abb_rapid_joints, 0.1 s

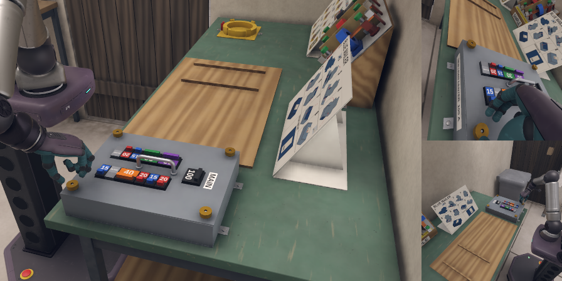R joints 52 38 -12 84 40 82 -134, 364 -344 111, 0 0 -100, 55 83 0, 30, tips 15 26 123, 23 71 125, 6 70 124, -10 40 65, -21 39 59. Torso joints 670. Base. Camera 844 -919 672, -21 80 -56, 96 26 1
MoveAbsJ [52.2,38.4,-12.3,83.8,39.7,82.2,-133.9], vmax, fine, tool0;
g_MoveTo 29.6;
Set_thumb [15.3,26.1,123.4];
Set_index [23.1,71.1,124.6];
Set_middle [6.1,70.4,124.1];
Set_ring [-9.6,40.4,65.2];
Set_little [-21.2,39.2,58.8];
Set_torso [670.5];
Set_base [0.0,0.0,0.0];

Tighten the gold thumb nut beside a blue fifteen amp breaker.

MoveAbsJ [52.5,40.0,-11.9,84.6,40.1,80.3,-135.3], vmax, fine, tool0;
g_MoveTo 18.3;
Set_thumb [15.8,29.2,122.5];
Set_index [23.4,68.4,124.5];
Set_middle [6.1,67.6,124.3];
Set_ring [-9.6,40.4,65.1];
Set_little [-20.9,39.1,58.9];
